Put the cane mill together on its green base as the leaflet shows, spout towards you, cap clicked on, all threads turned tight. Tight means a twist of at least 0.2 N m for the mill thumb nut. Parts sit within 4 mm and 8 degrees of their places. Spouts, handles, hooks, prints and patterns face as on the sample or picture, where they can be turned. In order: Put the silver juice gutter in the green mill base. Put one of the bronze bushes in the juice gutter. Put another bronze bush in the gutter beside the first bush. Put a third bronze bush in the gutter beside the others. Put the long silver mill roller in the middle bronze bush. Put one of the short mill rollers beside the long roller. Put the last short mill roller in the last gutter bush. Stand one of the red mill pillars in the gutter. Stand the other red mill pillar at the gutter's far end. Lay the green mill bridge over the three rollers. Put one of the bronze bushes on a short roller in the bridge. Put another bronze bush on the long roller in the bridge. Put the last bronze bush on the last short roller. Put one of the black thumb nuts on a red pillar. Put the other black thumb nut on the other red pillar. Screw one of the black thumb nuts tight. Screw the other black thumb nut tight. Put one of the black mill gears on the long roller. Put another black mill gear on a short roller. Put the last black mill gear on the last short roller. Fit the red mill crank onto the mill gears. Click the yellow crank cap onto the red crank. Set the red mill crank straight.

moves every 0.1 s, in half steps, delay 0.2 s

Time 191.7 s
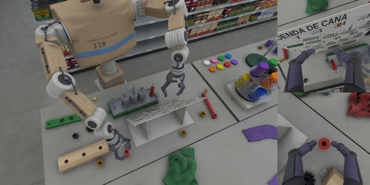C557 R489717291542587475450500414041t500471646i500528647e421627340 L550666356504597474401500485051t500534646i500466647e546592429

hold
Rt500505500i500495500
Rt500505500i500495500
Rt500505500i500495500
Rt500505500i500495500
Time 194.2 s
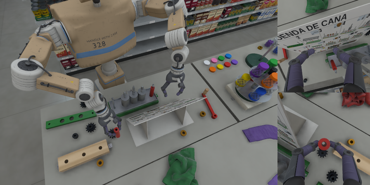C557 R474691318535588469435499424022t500481646i500519646e402600336 L550666356504597474401500485051t500534646i500466647e546592429

R488438600500522500500e550438534
R489446602500522500500e561440542
R488452602498520501500
R484462609498520501500e579436569
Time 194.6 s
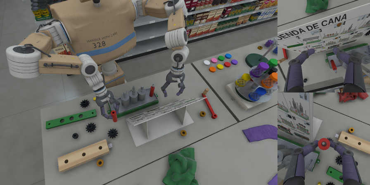C557 R471678336532588464425500434022t500481646i500519646e410587343 L550666356504597474401500485051t500534646i500466647e546592429

R480470609499520503500e578432585
R478480597501518502500e567444584
R480488579501516502500
R486494549501510502500
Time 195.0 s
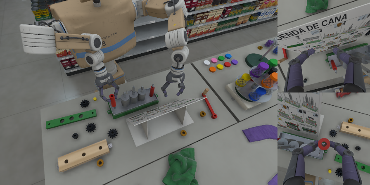C557 R467671359526587458416499446022t500481646i500519646e424574359 L550666356504597474401500485051t500534646i500466647e546592429

hold
hold
hold
hold
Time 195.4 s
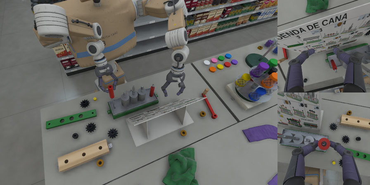C557 R465671365524587457414499450022t500481646i500519646e429572364 L550666356504597474401500485051t500534646i500466647e546592429

hold
hold
hold
hold
